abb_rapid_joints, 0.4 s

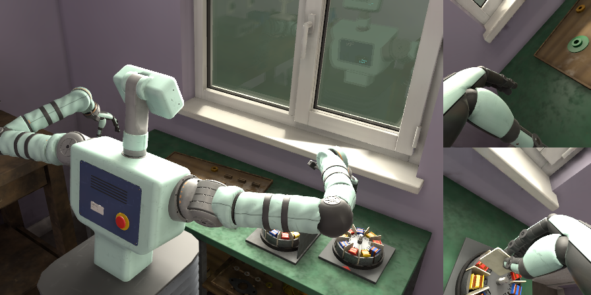R joints 45 98 -34 110 87 -76 82, 514 -445 952, 0 0 -100, 91 -40 0, 0, tips 13 34 104, 20 44 105, 6 45 105. L joints -33 75 55 128 104 -82 43, 356 457 970, 0 0 -100, -100 0 0, 81, tips 13 10 103, 18 -89 104, 3 -90 105. Torso joints 191. Base. Camera -662 -787 1782, 72 50 -49, 58 -82 1
T_ROB_R: MoveAbsJ [44.7,97.8,-33.9,110.4,87.4,-75.9,82.3], vmax, fine, tool0;
T_ROB_R: g_MoveTo 0.0;
T_ROB_R: Set_thumb [12.8,33.6,103.9];
T_ROB_R: Set_index [20.4,43.6,105.3];
T_ROB_R: Set_middle [6.2,44.8,104.6];
T_ROB_L: MoveAbsJ [-32.7,74.8,54.9,128.1,103.9,-82.3,43.1], vmax, fine, tool0;
T_ROB_L: g_MoveTo 80.6;
T_ROB_L: Set_thumb [12.7,10.3,103.3];
T_ROB_L: Set_index [17.8,-89.0,104.3];
T_ROB_L: Set_middle [3.5,-89.5,105.3];
Set_torso [191.4];
Set_base [0.0,0.0,0.0];

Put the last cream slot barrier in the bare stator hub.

T_ROB_R: MoveAbsJ [33.1,104.4,-36.1,103.0,83.4,-57.1,74.6], vmax, fine, tool0;
T_ROB_R: Set_thumb [14.7,46.9,98.5];
T_ROB_R: Set_index [18.2,36.2,101.5];
T_ROB_R: Set_middle [5.2,38.8,101.6];
Set_base [0.0,-0.2,0.0];
